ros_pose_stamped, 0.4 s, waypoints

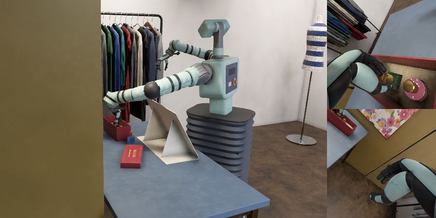R 522 -208 343, 0 0 -100, 69 73 0, 30, tips 13 18 104, 18 61 105, 3 61 105. L 491 391 83, -1 0 -100, -41 91 0, 23, tips 12 -22 104, 17 -57 105, 3 -57 105. Base. Camera -644 1920 707, 46 -85 -27, -88 -48 3
right_pose: {position: {x: 0.5215, y: -0.2077, z: 0.3435}, orientation: {x: -0.371, y: -0.929, z: 0.001, w: 0.000}}
right_gripper: {position: 0.0300}
right_thumb: {thumb_x: 0.0126, thumb_y: 0.0182, thumb_z: 0.1045}
right_index: {index_x: 0.0179, index_y: 0.0607, index_z: 0.1053}
right_middle: {middle_x: 0.0034, middle_y: 0.0608, middle_z: 0.1052}
left_pose: {position: {x: 0.4906, y: 0.3911, z: 0.0834}, orientation: {x: 0.207, y: -0.978, z: 0.000, w: 0.005}}
left_gripper: {position: 0.0229}
left_thumb: {thumb_x: 0.0121, thumb_y: -0.0218, thumb_z: 0.1040}
left_index: {index_x: 0.0174, index_y: -0.0575, index_z: 0.1049}
left_middle: {middle_x: 0.0034, middle_y: -0.0571, middle_z: 0.1048}
base: {forward: 0.0000, left: 0.0000, turn_left: 0.000}

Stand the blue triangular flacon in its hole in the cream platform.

right_pose: {position: {x: 0.5512, y: -0.1380, z: 0.2187}, orientation: {x: -0.175, y: -0.985, z: 0.004, w: -0.001}}
right_gripper: {position: 0.0303}
right_thumb: {thumb_x: 0.0127, thumb_y: 0.0180, thumb_z: 0.1045}
right_index: {index_x: 0.0178, index_y: 0.0604, index_z: 0.1052}
right_middle: {middle_x: 0.0034, middle_y: 0.0609, middle_z: 0.1052}
left_pose: {position: {x: 0.4777, y: 0.3748, z: 0.2156}, orientation: {x: 0.207, y: -0.978, z: 0.000, w: 0.005}}
left_gripper: {position: 0.0233}
left_index: {index_x: 0.0173, index_y: -0.0576, index_z: 0.1049}
left_middle: {middle_x: 0.0037, middle_y: -0.0572, middle_z: 0.1050}
base: {forward: -0.0001, left: 0.0000, turn_left: 0.000}
